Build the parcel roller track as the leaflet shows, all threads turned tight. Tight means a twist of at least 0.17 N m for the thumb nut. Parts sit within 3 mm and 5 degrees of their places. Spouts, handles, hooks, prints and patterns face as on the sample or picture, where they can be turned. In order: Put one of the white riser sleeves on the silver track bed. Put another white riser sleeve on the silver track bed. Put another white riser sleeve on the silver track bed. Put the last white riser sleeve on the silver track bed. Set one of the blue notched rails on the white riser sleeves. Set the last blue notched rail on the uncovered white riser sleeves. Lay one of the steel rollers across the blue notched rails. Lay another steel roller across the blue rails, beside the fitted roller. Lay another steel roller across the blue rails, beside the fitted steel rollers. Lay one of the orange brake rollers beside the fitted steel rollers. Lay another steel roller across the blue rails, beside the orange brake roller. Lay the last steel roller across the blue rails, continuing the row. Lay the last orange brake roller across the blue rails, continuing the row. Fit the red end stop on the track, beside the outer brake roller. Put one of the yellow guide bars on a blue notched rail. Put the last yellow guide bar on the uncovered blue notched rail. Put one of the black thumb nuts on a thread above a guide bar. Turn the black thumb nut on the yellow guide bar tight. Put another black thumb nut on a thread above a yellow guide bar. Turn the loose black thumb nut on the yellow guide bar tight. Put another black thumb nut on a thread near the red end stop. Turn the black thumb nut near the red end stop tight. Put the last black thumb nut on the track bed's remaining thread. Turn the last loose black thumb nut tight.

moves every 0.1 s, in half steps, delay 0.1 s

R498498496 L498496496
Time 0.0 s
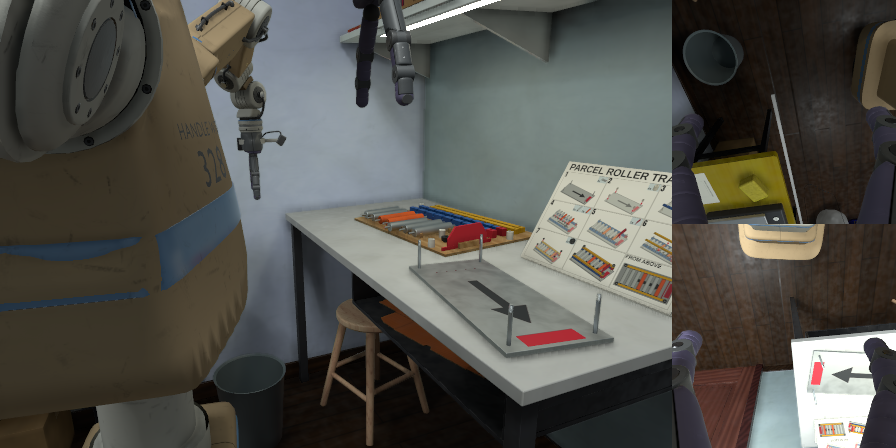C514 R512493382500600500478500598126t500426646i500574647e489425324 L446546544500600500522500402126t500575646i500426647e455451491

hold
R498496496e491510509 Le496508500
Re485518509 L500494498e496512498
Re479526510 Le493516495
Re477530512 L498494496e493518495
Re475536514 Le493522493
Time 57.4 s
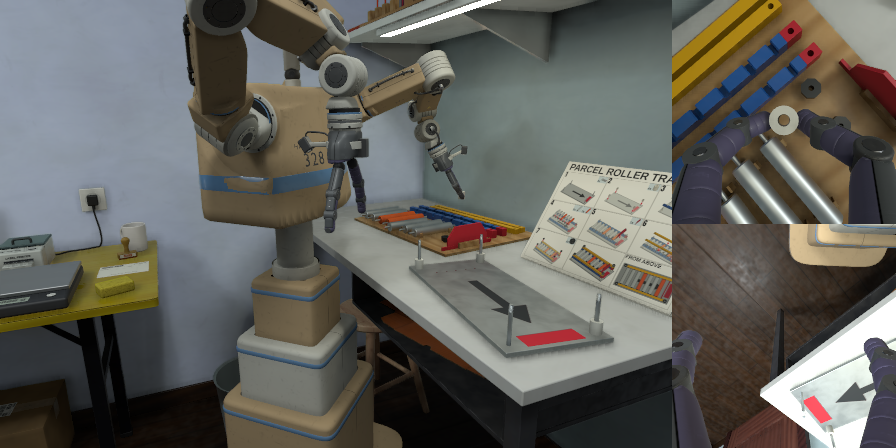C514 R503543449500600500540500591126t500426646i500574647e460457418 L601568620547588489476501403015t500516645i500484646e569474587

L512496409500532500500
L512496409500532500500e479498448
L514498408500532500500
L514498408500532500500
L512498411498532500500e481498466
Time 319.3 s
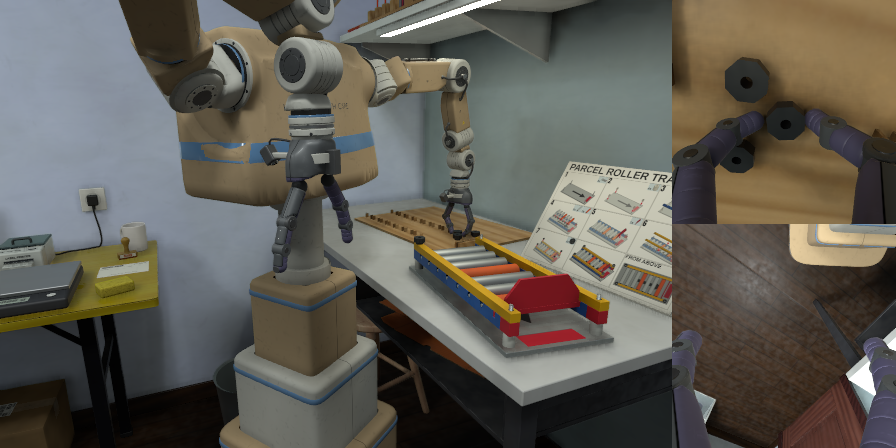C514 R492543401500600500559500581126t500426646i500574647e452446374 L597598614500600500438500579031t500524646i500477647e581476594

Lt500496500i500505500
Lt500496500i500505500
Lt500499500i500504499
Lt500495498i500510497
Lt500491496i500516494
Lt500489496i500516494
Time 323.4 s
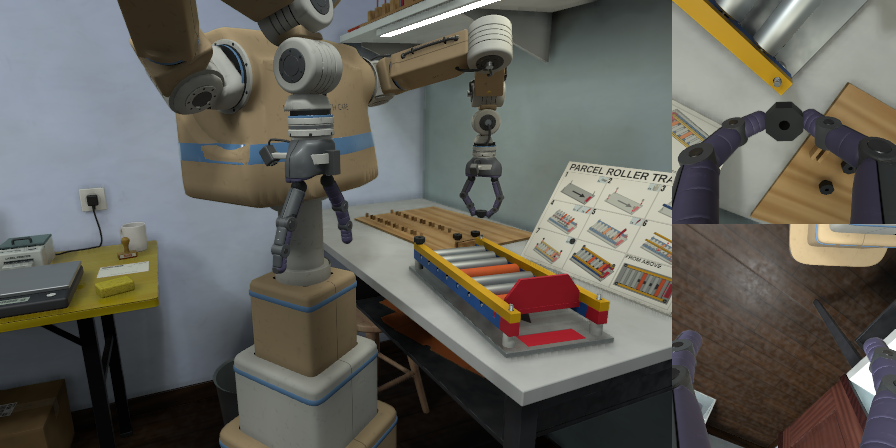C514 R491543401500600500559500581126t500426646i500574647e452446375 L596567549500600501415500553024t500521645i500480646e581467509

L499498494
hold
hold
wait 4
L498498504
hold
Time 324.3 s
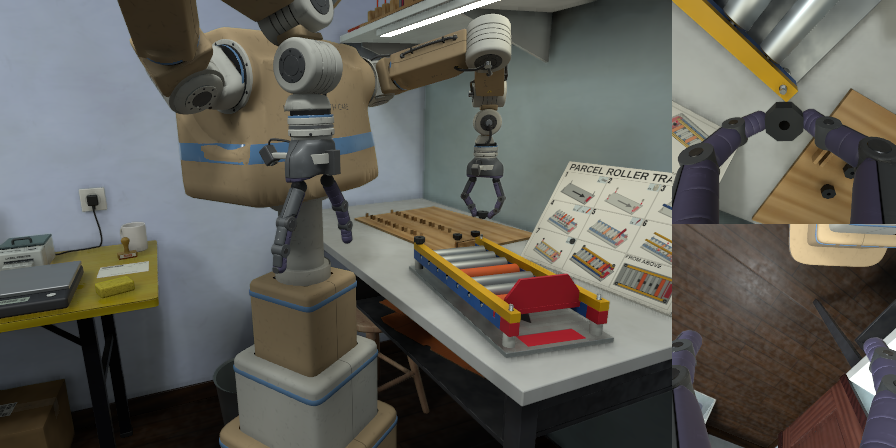C514 R492543401500600500559500581126t500426646i500574647e452446375 L596567548500600500415500553024t500521645i500480646e580466507

hold
hold
L498506498
L498518496498498500500
L498530496498496500500
L498536496498496500500
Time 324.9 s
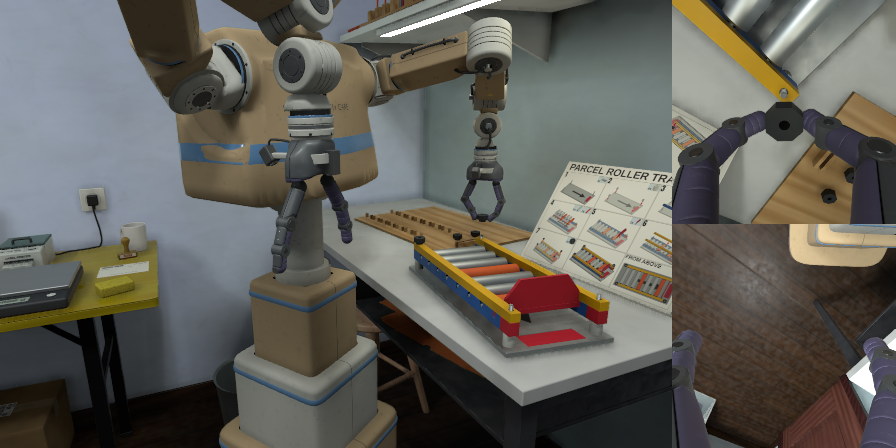C514 R491543401500600500559500581126t500426646i500574647e452446375 L596570547500600499415500552024t500521645i500480646e581468507

L498534496
L496526498500498498500
L496518500
L498512500
L498508500
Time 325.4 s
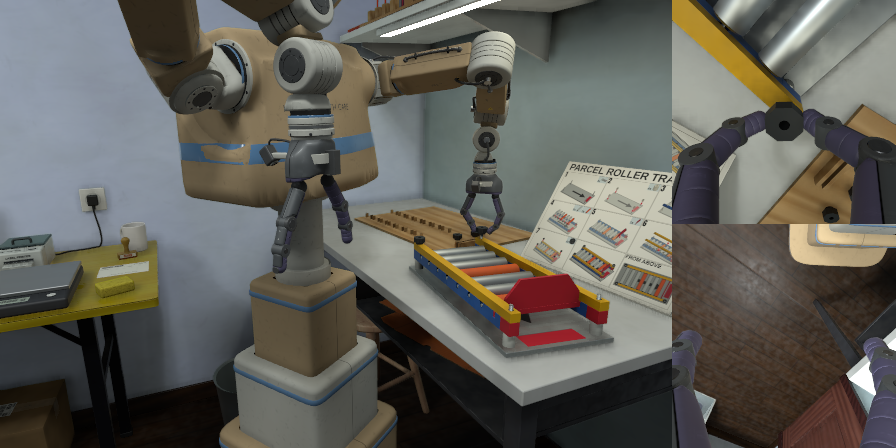C514 R492543401500600500559500581126t500426646i500574647e452446375 L595578546501600499414501551024t500521645i500480646e582475507

L498508502500504500500
L498506502500516500500
L498502502500534500500
L498498500500566500500
L498500500500596500500
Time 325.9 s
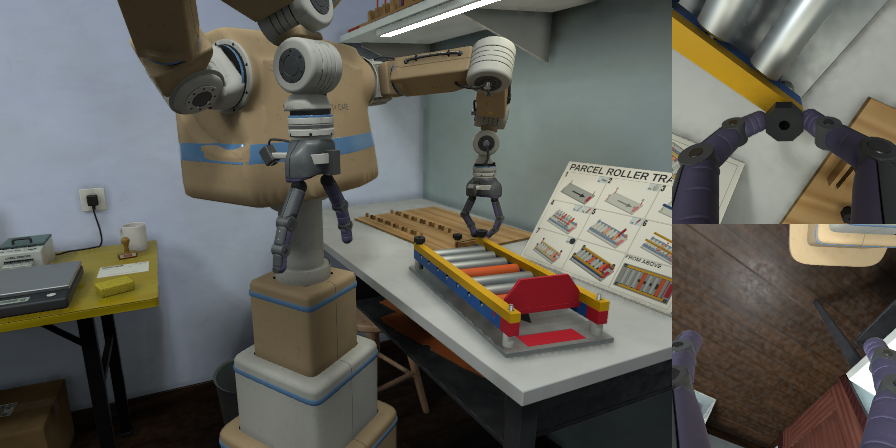C514 R492543401500600500559500581126t500426646i500574647e452446375 L595580547500600499425501566024t500521645i500481646e582477507

L498500502500608500500
L498498502500610500500
L498498500500610500500
L498498502500612500500
L498498502500614500500e495512494
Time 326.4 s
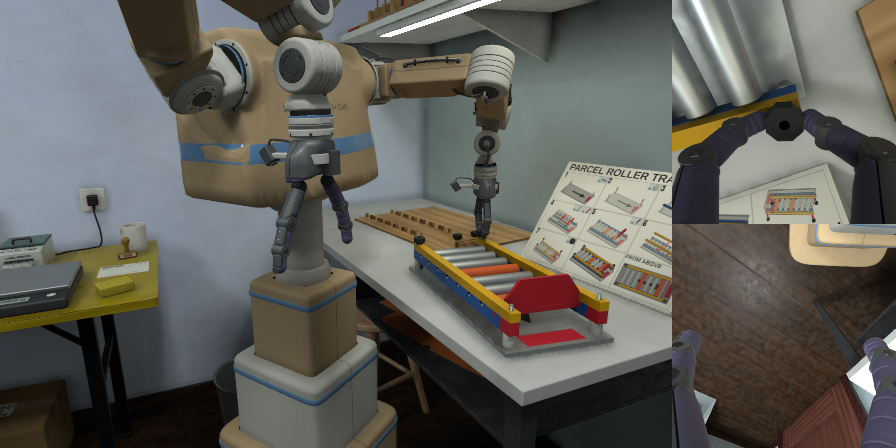C514 R492543401500600500559500581126t500426646i500574647e452446375 L595580546499600499515501599024t500521646i500481646e581481505

L498498502500612498500
L500500502500612498500
L500498502500610500500
L500498502500614500500e495508494
L500500502500614498500e500490498
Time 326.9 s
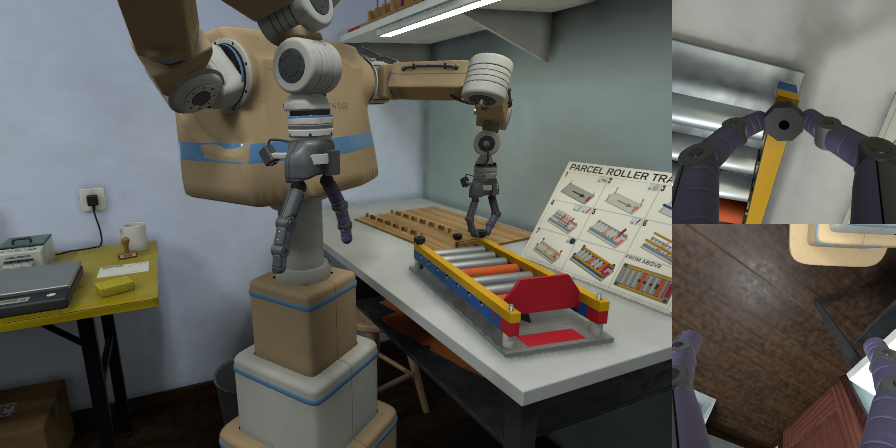C514 R491543401500600500559500581126t500426646i500574647e453446374 L595580546499600500593501537024t500521645i500480647e579485503

L498498502500612498500
L500498502500612500500
L500498502502612500500e496506496
L500498502500610498500e500494500
L500498502500612498500
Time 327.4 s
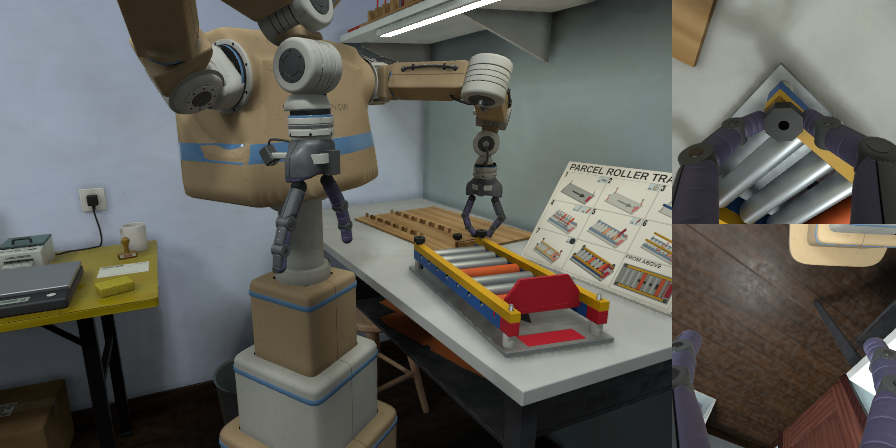C514 R492543401500600500559500581126t500426646i500574647e452446375 L595580546500600501579501438024t500520645i500480647e579485503

L500498502500612500500e498508498
L500498502500614500500e502496502
L500498500500612498500e505490506
L500498502500612498500
L500498502500612500500
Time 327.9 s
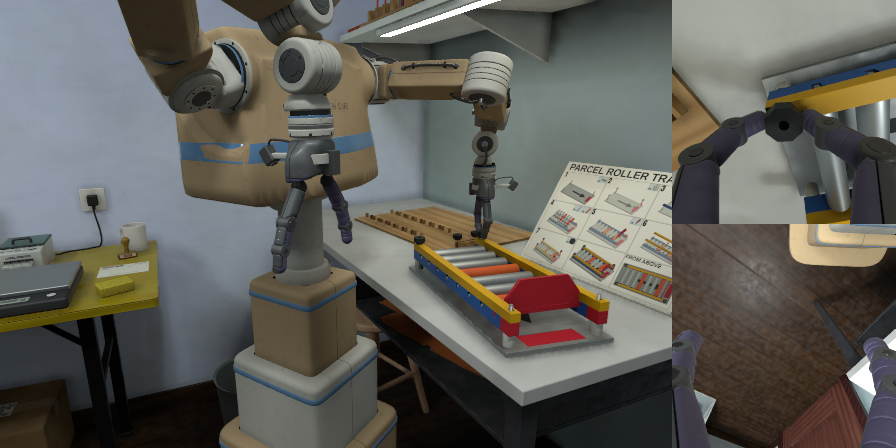C514 R491543401500600500559500581126t500426646i500574647e453446374 L595580546501600500487501401024t500520645i500480647e579484503

L500498500500614500500e505492506
L500498500500614500500
L500498502500612500500e502502504
L498498500500604500500
L498498500500580500500
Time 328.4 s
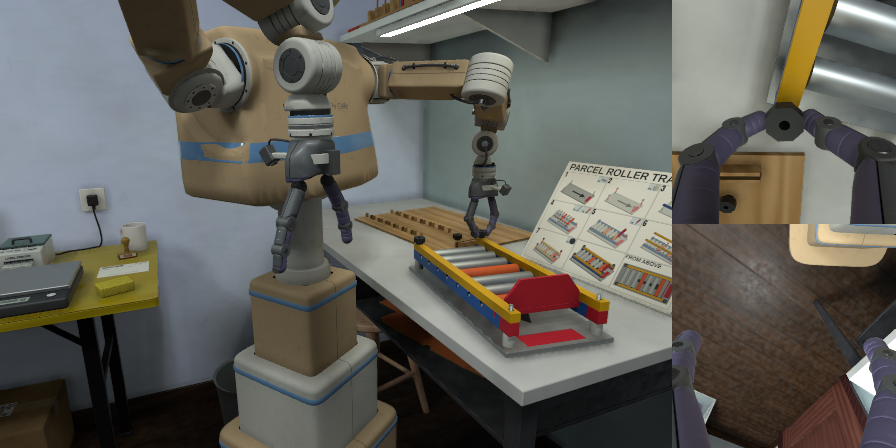C514 R492543401500600500559500581126t500426646i500574647e453446374 L595580547501600500408501460024t500521646i500481647e579485503

L498498500498548500500
L498498500498522500500
hold
hold
L498498500500496500500t500492498i500512496
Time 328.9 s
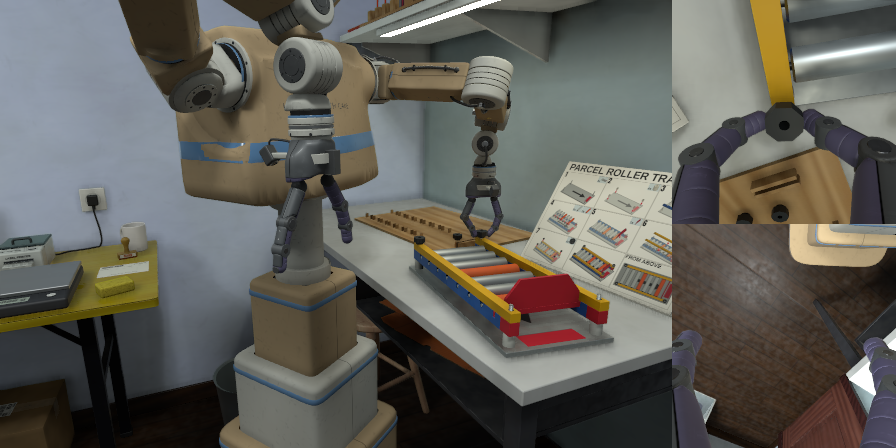C514 R492543401500600500559500581126t500426646i500574647e453446374 L595580547501600499400501491024t500521646i500480647e579486503

L498498500500492500500t500497500i500504499
L498496500500480500500t500501500i500499500
L498494500500464500500t500503500i500497500
L500494500500434500500t500505500i500496500e502484502
L498496502500406500500
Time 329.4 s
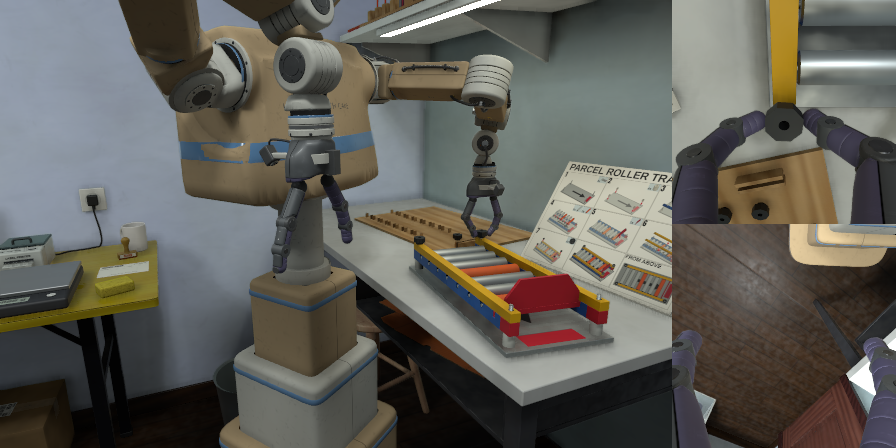C514 R492543401500600500559500581126t500426646i500574647e453446374 L595580546501600499405501470029t500523646i500478647e579486503

L496496502500396500500i500497500
L498496502500394500500i500497500
L498498502500392500500i500498500
L498498502500394500500e504484504
L498498502500394500500
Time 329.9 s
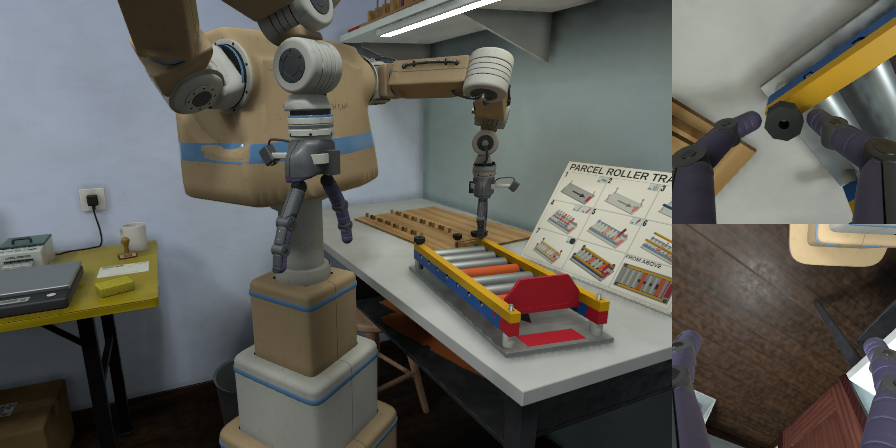C514 R492543401500600500559500581126t500426646i500574647e452446375 L595579546501600500472500404036t500526646i500474647e580482504

L498498502500394500500
L500498500500392500500
L500498500500390500500
L498498502500390500500e505484508
L496498502500392500500
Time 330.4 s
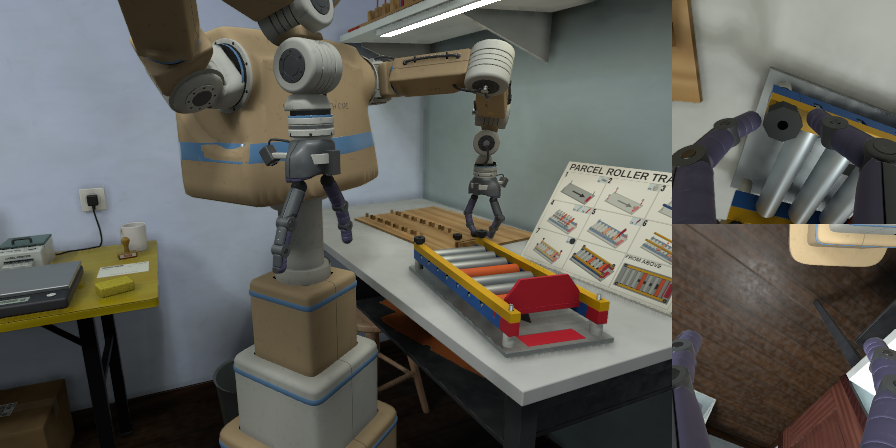C514 R492543401500600500559500581126t500426646i500574647e452446375 L595579546500600501565500424036t500527646i500474647e581479505

L498496502500392500500
L498498502500394500500
L500498500500392500500
L498496500500394500500e505484512
L498496502500394500500
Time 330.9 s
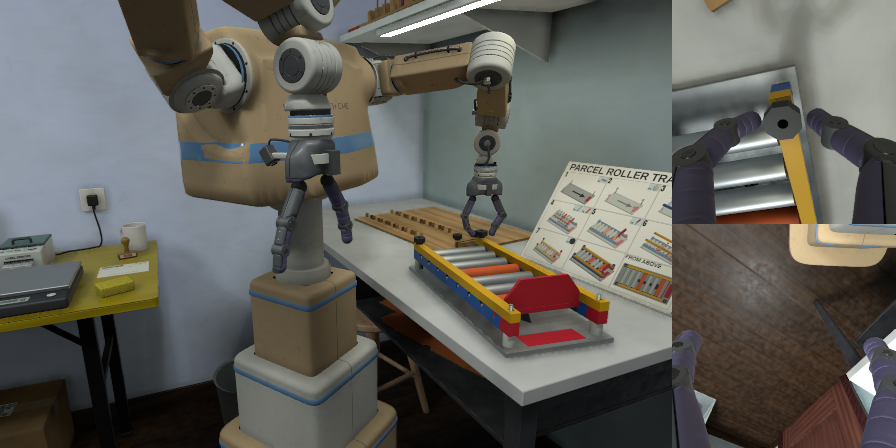C514 R492543401500600500559500581126t500426646i500574647e452446374 L595579546500600501599500514036t500527646i500474647e582475507

L498498502500392500500
L498498500500392500500
L498498500500394500500e508482517
L498498502498394500500e505496508
L498498502498394500500
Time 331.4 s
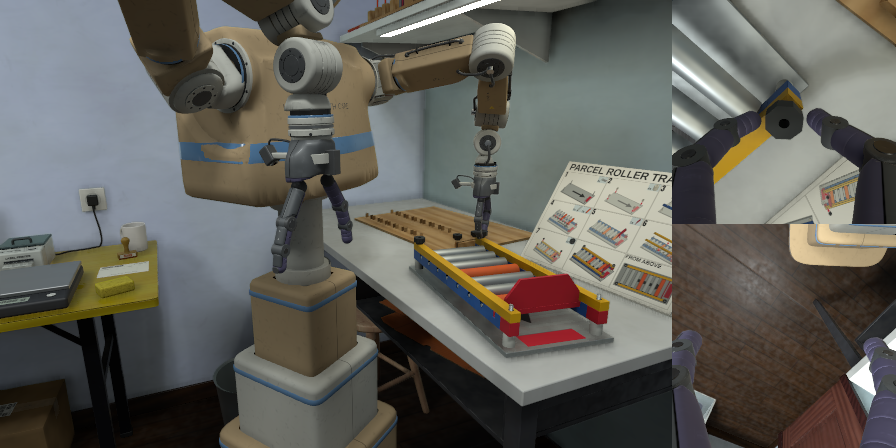C514 R492543401500600500559500581126t500426646i500574647e452446374 L595579546499600500542501591036t500527646i500474647e584470511

L498498500500392500500
L498496500500392500500e500500500
L498496500500390500500e497504494
L500498502500396500500
L498498502498422500500
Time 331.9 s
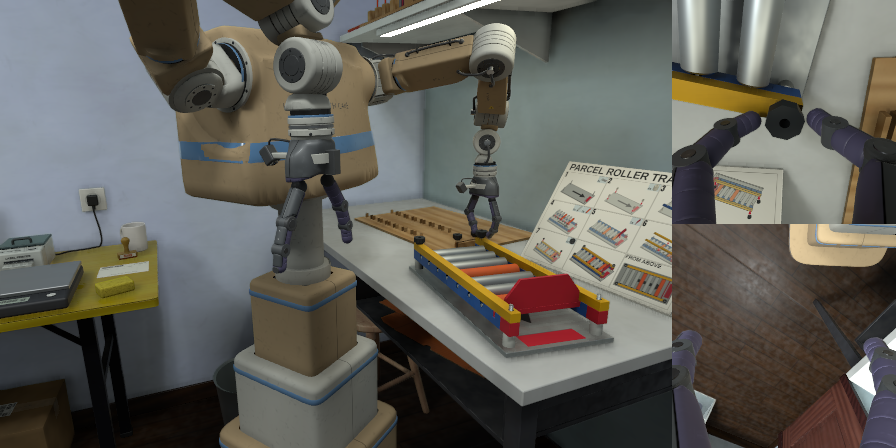C514 R492543401500600500559500581126t500426646i500574647e453446374 L595579546500600499447501585036t500527646i500474647e584470511

L498498502498448500500t500495500i500506500
L498498502500468500500
L500498500500482500500t500495500i500506500
L498496500500496500500t500495500i500506500
L498496500500514500500t500499500i500506500
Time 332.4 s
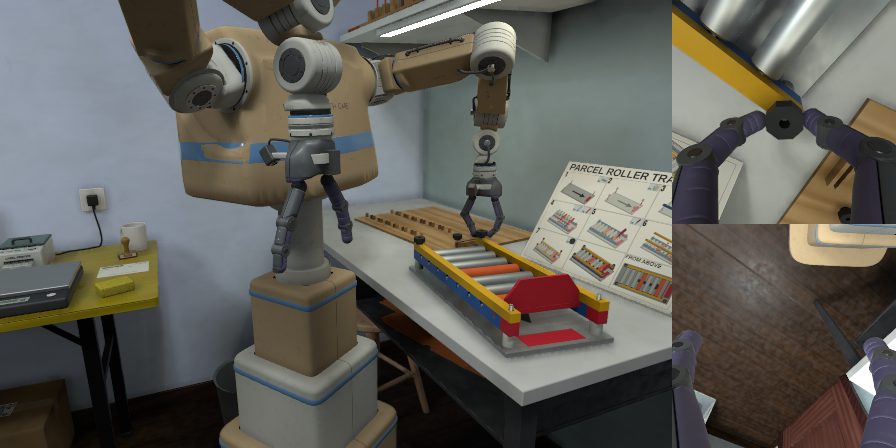C514 R492543401500600500559500581126t500426646i500574647e452446374 L595579546500600499420501559027t500522646i500479647e584469512

L498498500500550500500t500494498i500509497
L498498502500586500500t500484494i500523490
L498498502500602500500t500475488i500534481
L498498502500606498500t500473487i500537479
L498496502500606498500i500537479
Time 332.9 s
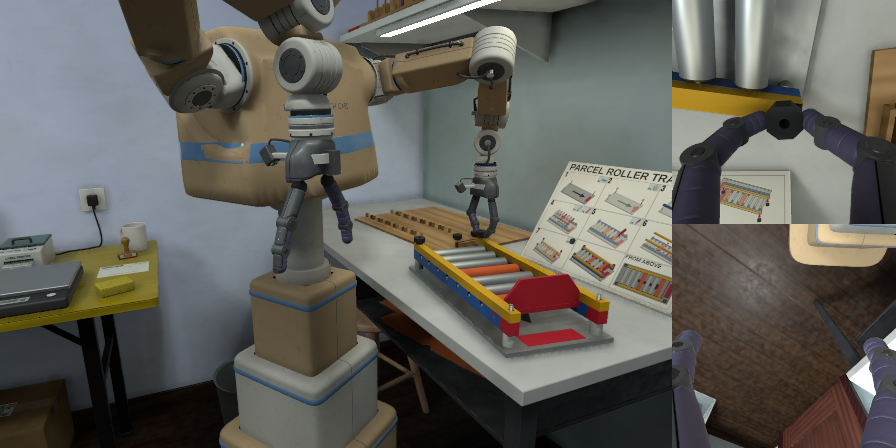C514 R492543401500600500559500581126t500426646i500574647e453446374 L595580546499600499472501596023t500520646i500481647e584472511

L498496500500604500500t500474488
L498496500502606500500
L498496502500604500500
L498496502500606500500
L498496502500608498500e493510489
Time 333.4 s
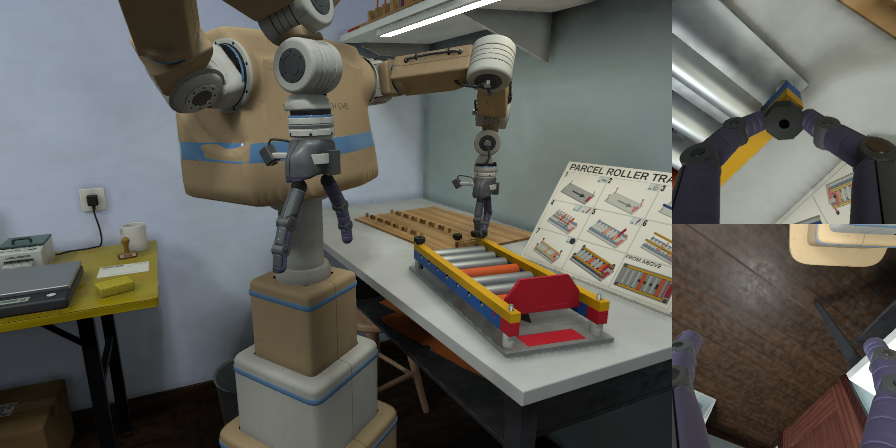C514 R492543401500600500559500581126t500426646i500574647e452446374 L595580546499600500563501577022t500520646i500481647e582476507

L498496502500608498500
L500496502500604500500
L500496502500604500500
L500496502500606498500
Re502500500 L500496502500606498500e493508491
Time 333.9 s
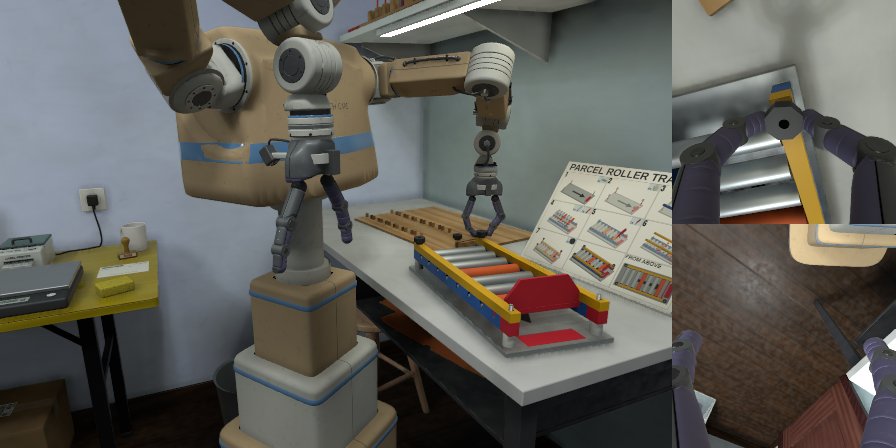C514 R491543401500600500559500581126t500426646i500574647e452446374 L595580546499600500599501490022t500520646i500481647e581480505

L500496502500608498500
L500496502500606498500
L500496502500604498500
L500496500500606498500
L500496500500606500500e498506498
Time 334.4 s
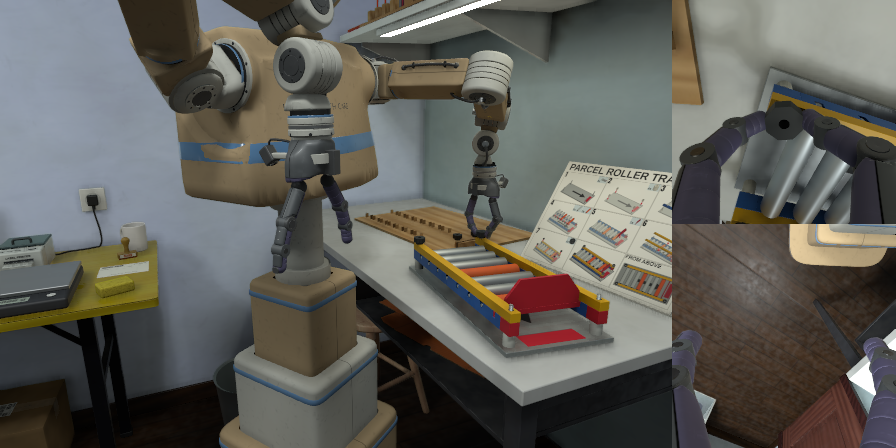C514 R492543401500600500559500581126t500426646i500574647e452446375 L595580547501600501547500411022t500520646i500481647e579484503

L500496502500606500500e502494502
L500494502500604498500e505490506
L500494500500608498500
L500496500500606500500
L500496500500606500500e505492506
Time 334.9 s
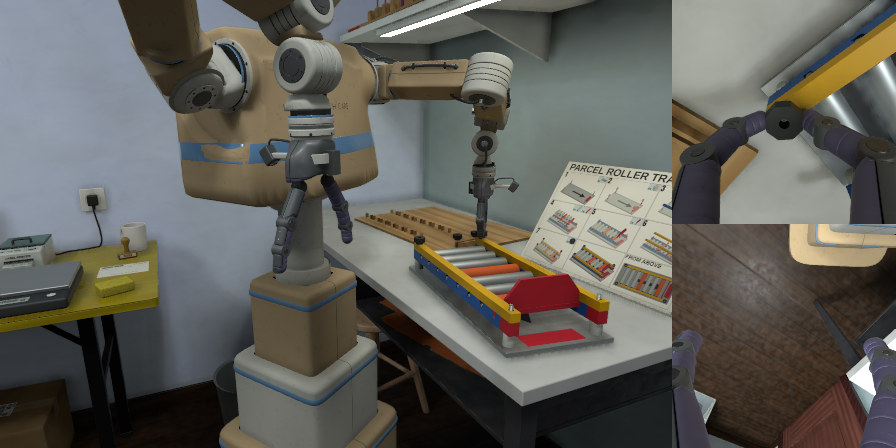C514 R492543401500600500559500581126t500426646i500574647e452446375 L595580547501600500452501412022t500520646i500481647e579485503

L500494500498608500500e509482509
L500494500498608500500
L500496500500596500500
L498494500500560498500
hold
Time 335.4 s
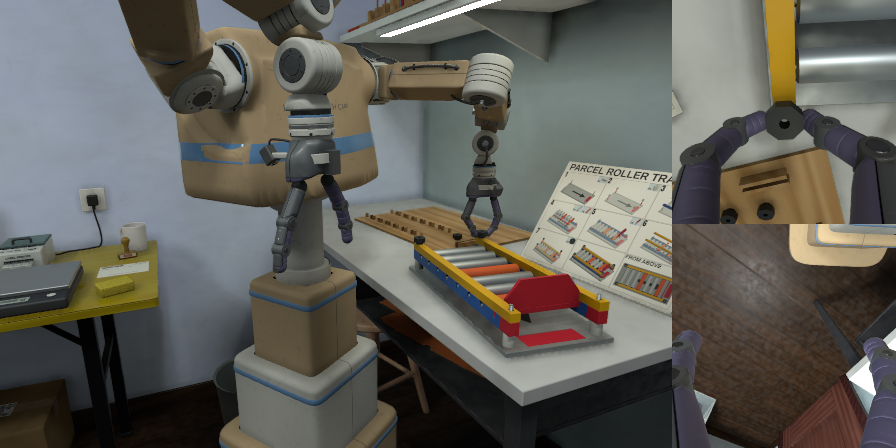C514 R492543401500600500559500581126t500426646i500574647e452446375 L595580547501600499401501486022t500520646i500481647e579485504

hold
hold
L500494500500496500500t500486495i500521492
L500494500500492500500t500501500i500501500
L498496500500480500500t500502500i500498500
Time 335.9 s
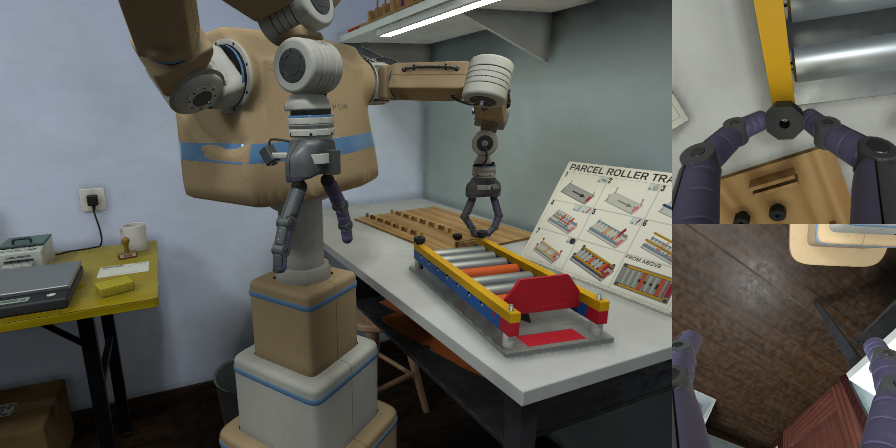C514 R492543401500600500559500581126t500426646i500574647e452446375 L595580547501600499401501488023t500521646i500481647e579485504

L498498500500464500500t500503500i500496500e502490504
L498498500498434500500t500505499i500493499
L498498502500408500500t500506499i500493499
L496498502500396500500t500503500i500496500
L498498502500392500500t500500501i500499500
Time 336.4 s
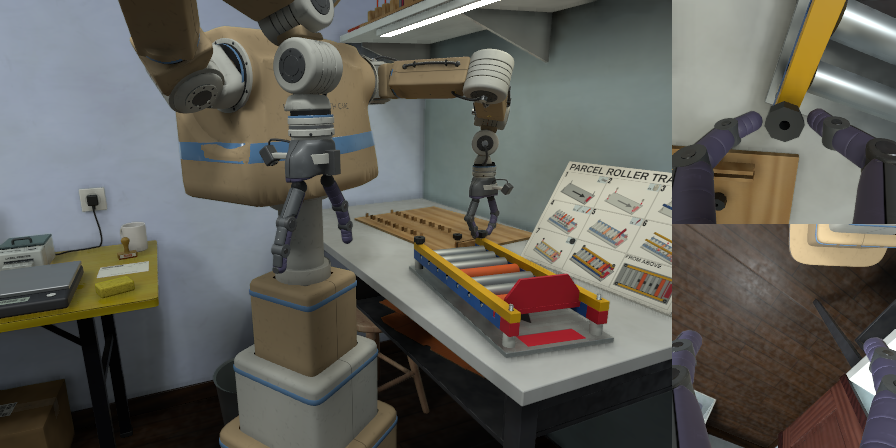C514 R492543401500600500559500581126t500426646i500574647e452446375 L595580546501600499423501437038t500528645i500474646e580483504

L498498502498392500500e504482504
L498498500500394500500t500499500
L498496502500394502500
L498496500500392500500
L498498502500394500500
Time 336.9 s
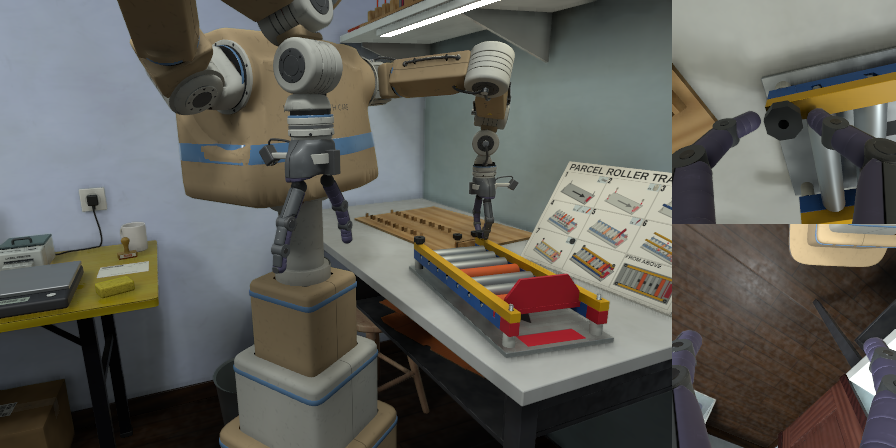C514 R491543401500600500559500581126t500426646i500574647e452446375 L595580546501600500512500401037t500527646i500473647e580479505

L498498500500394500500e505484510
L500498500500394500500
L500498502500392500500
L498498502500390500500
L498496500500392500500
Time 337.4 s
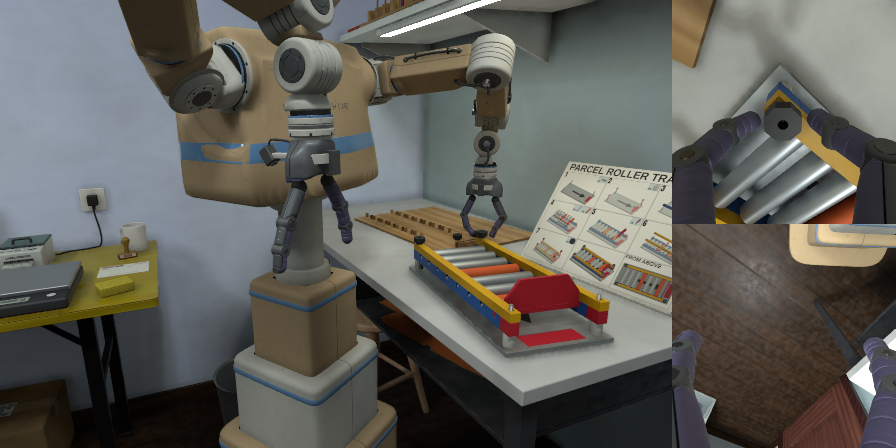C514 R492543401500600500559500581126t500426646i500574647e452446375 L595580547500600501590500455037t500527646i500473647e582476507

L498496500500392500500e505482510
L498498502500392500500
L498498502500392500500
L498498502500392500500
L498496502498392500500
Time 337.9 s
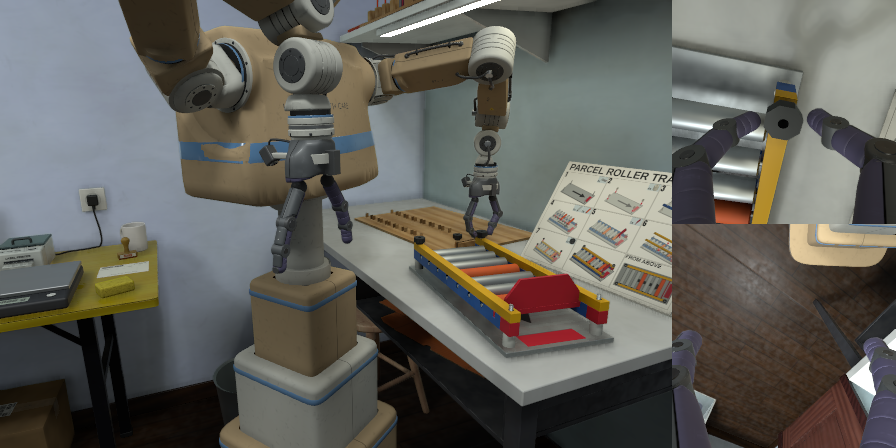C514 R492543401500600500559500581126t500426646i500574647e453446375 L595580546499600501586500551037t500527646i500473647e583472509

L498496502498392500500e502500502
L498498500500392500500
L498498500500394500500
L498498500500394500500e500502500
L498498502500394500500
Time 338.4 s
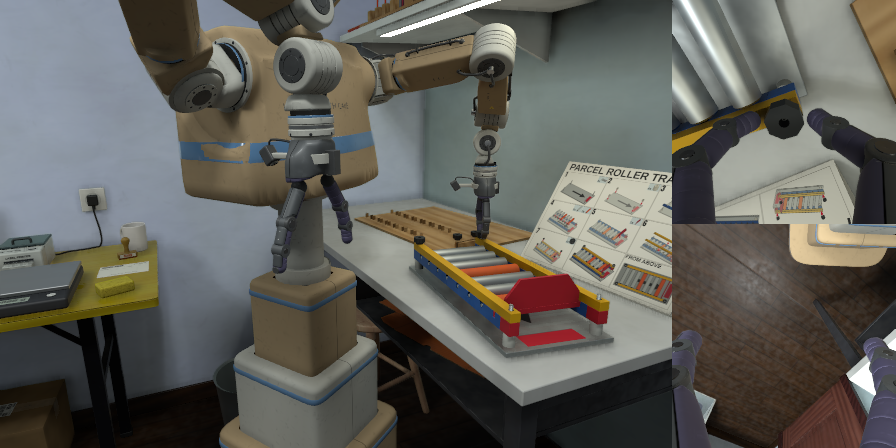C514 R492543401500600500559500581126t500426646i500574647e453446375 L595579546500600499503501600037t500527646i500473647e584470511

L498498502500392500500
L498498500498398500500
L498498502498420500500
L498498502500448500500t500495500i500505500
L498496500500470500500
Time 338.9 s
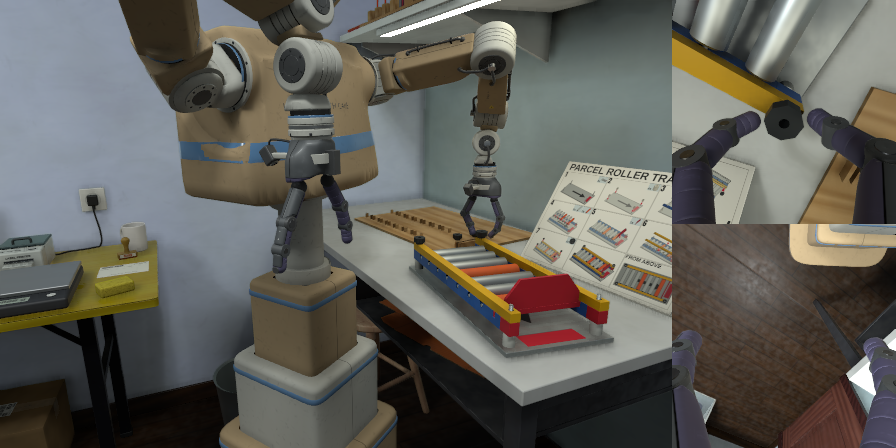C514 R492543401500600500559500581126t500426646i500574647e453446375 L595580547500600498426501567037t500527646i500473647e585469513

L498496500500482500500t500495500i500505500
L498498502500496500500t500495500i500505500
L500498502500514500500t500500499i500505500
L500498502500550500500t500499500i500502500
L500498500500586500500t500489496i500515494
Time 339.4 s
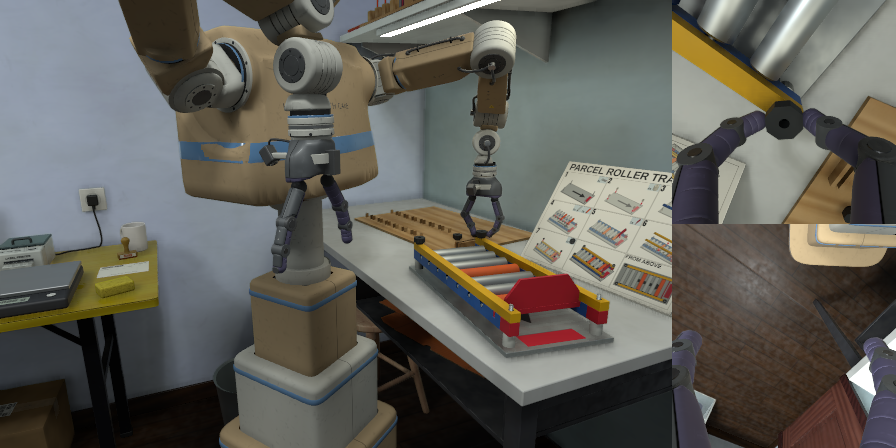C514 R492543401500600500559500581126t500426646i500574647e453446375 L595580546500600499425501566027t500523646i500479647e585469513

L498498500500602500500t500479492i500527487
L498498500500608498500t500473488i500535481
L498498500500606498500
L498496500500606500500i500535481
L498496500500606500500
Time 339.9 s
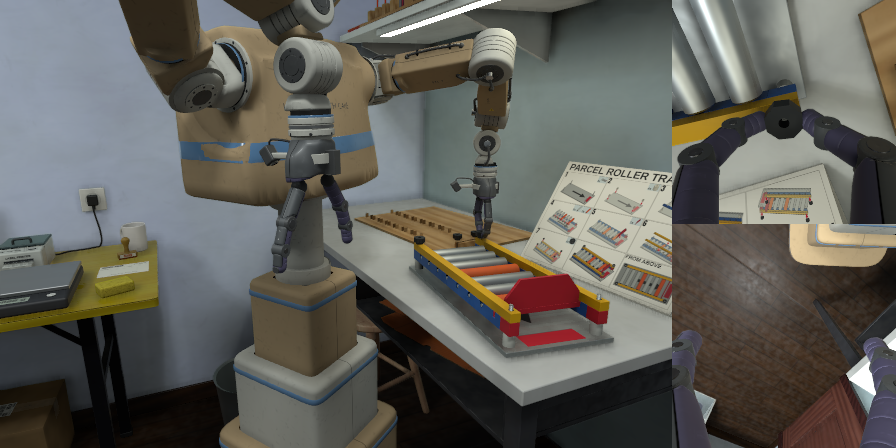C514 R492543401500600500559500581126t500426646i500574647e453446375 L595580546500600499509501600023t500520646i500481646e583473510

L498496500500608500500e495508492
L498496502500604500500
L498496502500606500500
L498496502500606498500
L498496502500606498500
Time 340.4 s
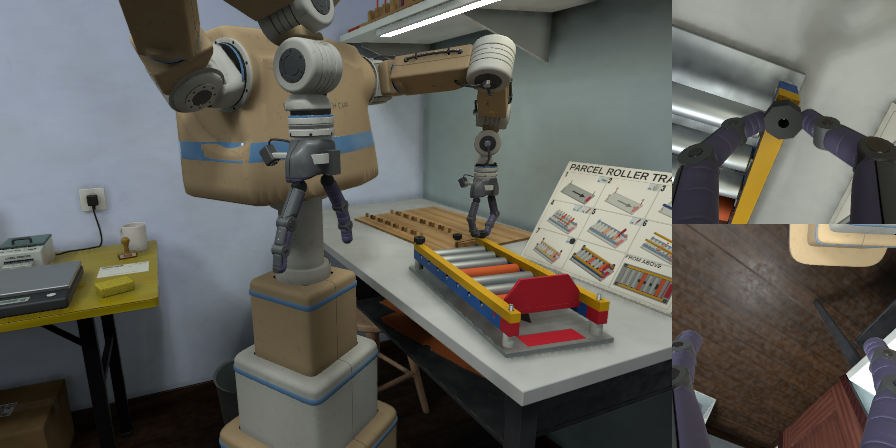C514 R492543401500600500559500581126t500426646i500574647e453446375 L595580546499600500588501547023t500520645i500481646e582476507

L498496502500606498500
L498496502500604500500
L498496502502606500500
L500496502500606498500e495510492
L500496502500606498500
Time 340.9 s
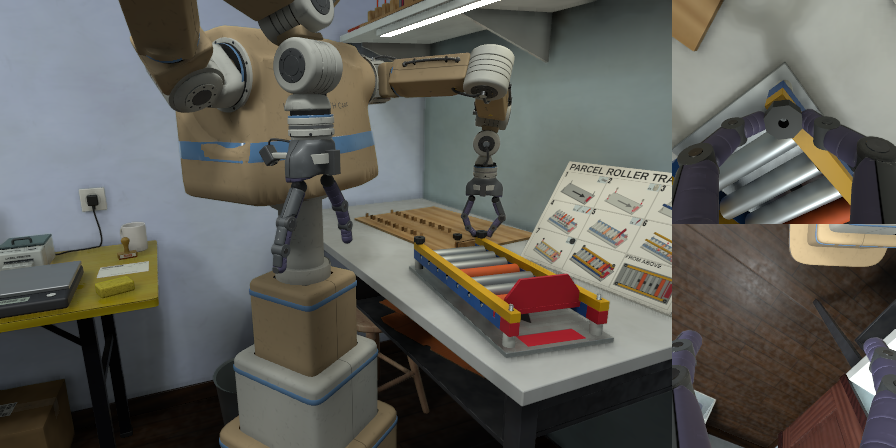C514 R492543401500600500559500581126t500426646i500574647e453446375 L595580546500600501588500452023t500520645i500481646e580481504

L500496502500606500500
L500496502500606500500
L500496502500606498500e498508498
L500496502500604498500
L500496502500604500500e500504500
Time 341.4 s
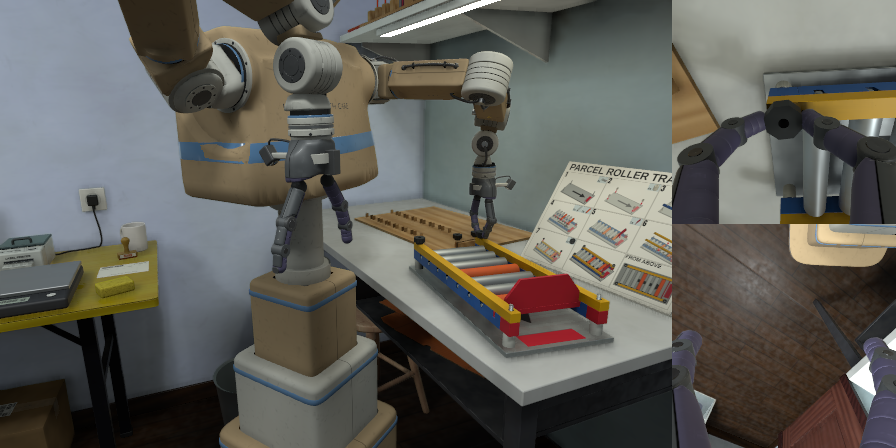C514 R492543401500600500559500581126t500426646i500574647e453446375 L595580546501600500509500400023t500520646i500481646e579484503

L500496502500604500500e504488504
L500496502500606500500
L500496500500606500500
L500496500500606498500e500502500
L500496500498606498500e507486505
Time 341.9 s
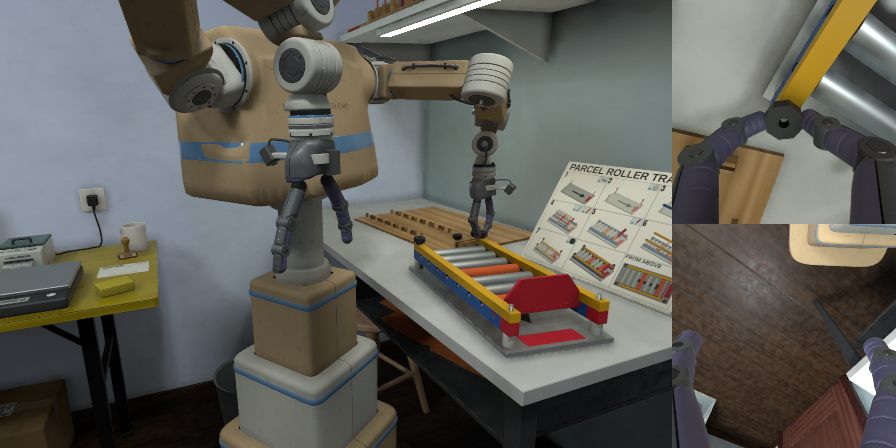C514 R492543401500600500559500581126t500426646i500574647e453446375 L595580547501600500422501437023t500520645i500481646e579485503

L500494500498598500500
L500494500500562500500
hold
hold
hold
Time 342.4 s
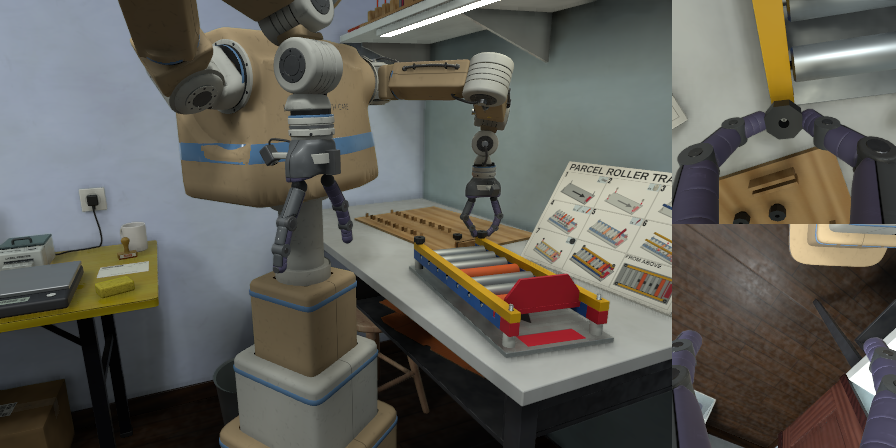C514 R492543401500600500559500581126t500426646i500574647e452446375 L595580547501600499401501489023t500520646i500481646e580484504

L500496500500496500500t500487495i500519493
L500496500500490500500t500501500i500501500
L500496500500480500500t500502500i500498500
L498498500498464500500t500503500i500496500e502492502
L498498500498434500500t500503500i500496500
L498498500500406500500
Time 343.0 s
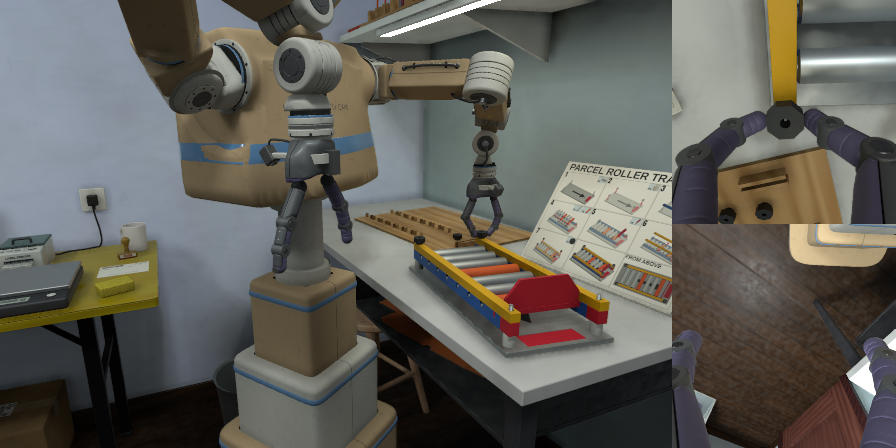C514 R492543401500600500559500581126t500426646i500574647e452446375 L595580547501600499403501474028t500523646i500479646e580484504

Re502502500 L498498502500396500500i500498500e500484502
L496498502500394500500i500498500
L498498502500394500500t500501500
L498498500500394500500
L498496500500394500500i500499500e503484506
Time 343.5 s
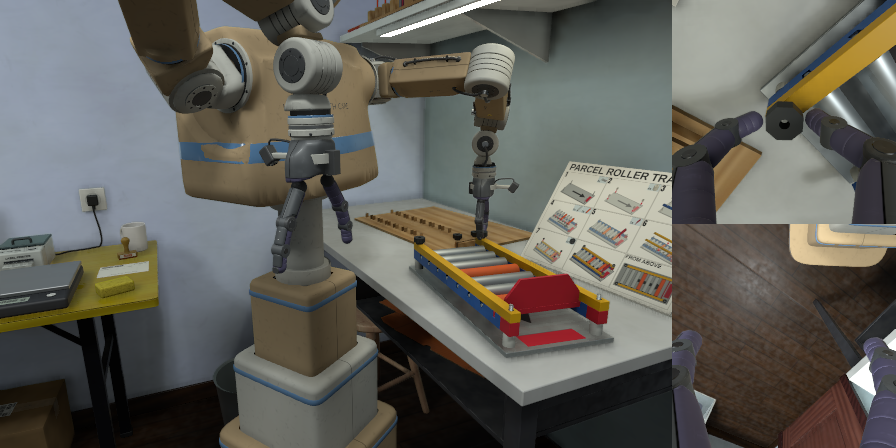C514 R492543401500600500559500581126t500426646i500574647e452446375 L595580547501600500464500407034t500526646i500475646e581480505

L498496502500394500500
L498498500500392500500
L498498500500392500500
L498498502500392500500e505484508
L498498502500392500500
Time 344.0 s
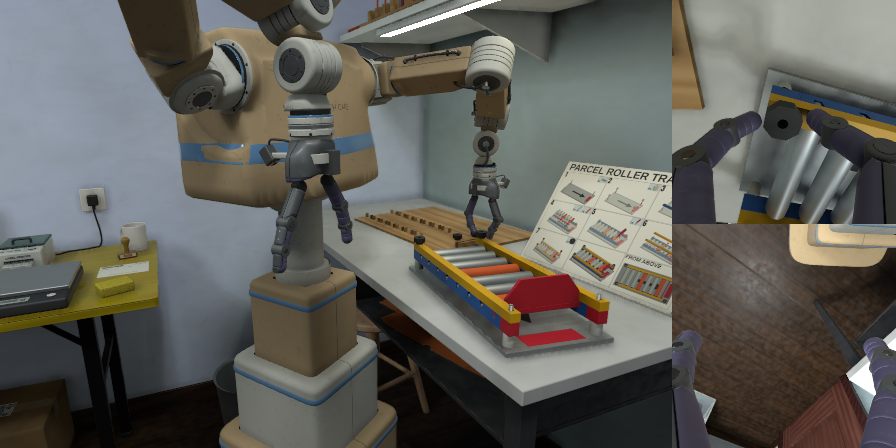C514 R492543401500600500559500581126t500426646i500574647e452446375 L595580546501600501558500419036t500526646i500474646e581477506

L500498500500394500500
L498498502500392500500
L498496502500392500500
L498496502500390500500e508480517
L498498500500390500500
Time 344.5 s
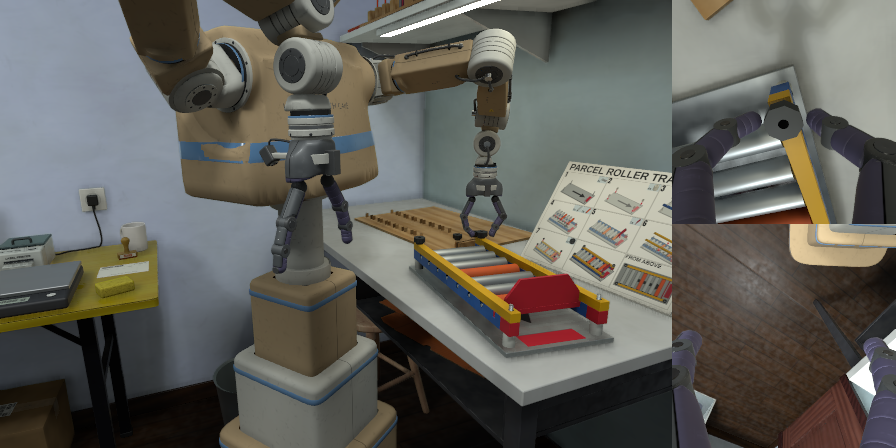C514 R492543401500600500559500581126t500426646i500574647e453446375 L595580547500600501600500505036t500526646i500474646e583473509

L498498502500394500500e500502498
L498498502500392500500
L498498500498394500500
L500496500498392500500e502502504
L498496502500394500500
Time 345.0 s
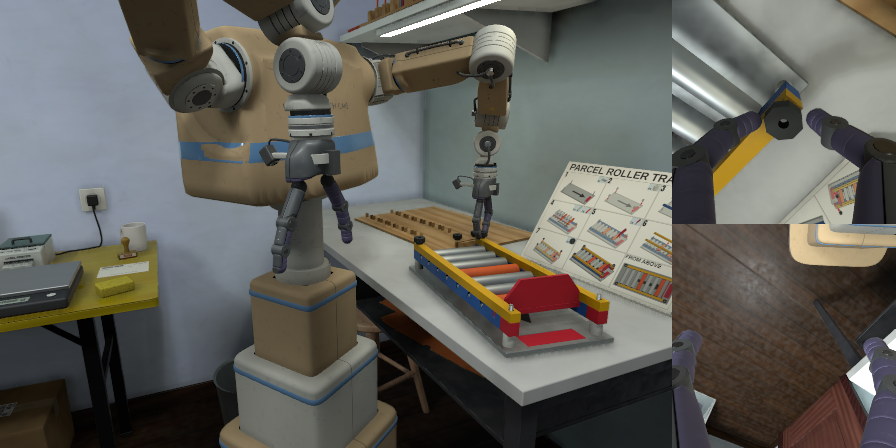C514 R492543401500600500559500581126t500426646i500574647e453446374 L595580546499600500549501587036t500526646i500474646e584471511

L498498502500394500500
L498498500500392500500e500502500
L498498500500392500500e498508496
L498498502500396500500
L498498502498422500500
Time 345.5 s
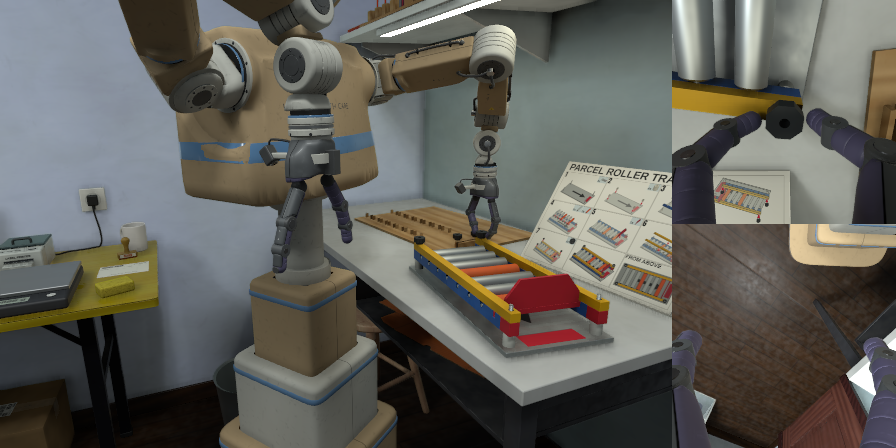C514 R492543401500600500559500581126t500426646i500574647e452446375 L595580546500600499453501588036t500526646i500474646e584471511

L498498500498450500500t500495500i500505500
L498498500500470500500
L498496502500482500500t500495500
L498496502500496500500t500498500i500505500
L500498500500514500500t500501500i500505500
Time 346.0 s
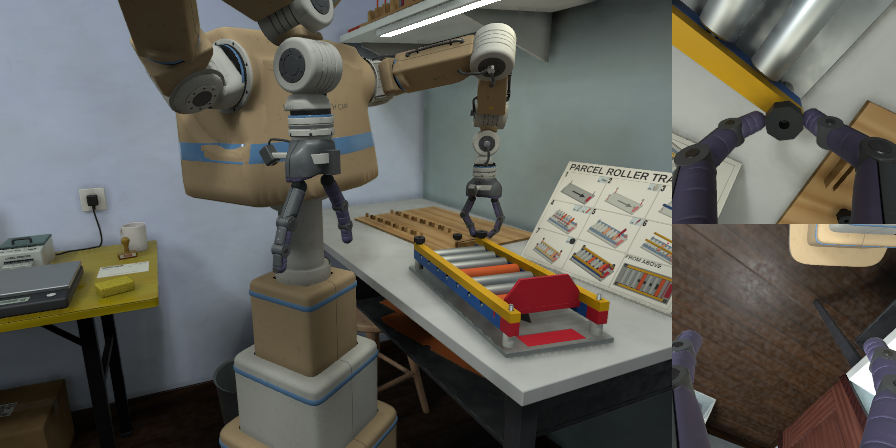C514 R492543401500600500559500581126t500426646i500574647e452446375 L595580547500600498418501558028t500522646i500478647e585470512

L500498500500552498500t500495498i500507498
L498498502500588498500t500484494i500520492
L498498502500604500500t500474489i500531484
L498496502502608500500t500473488i500534481
L498496500500606500500i500535481
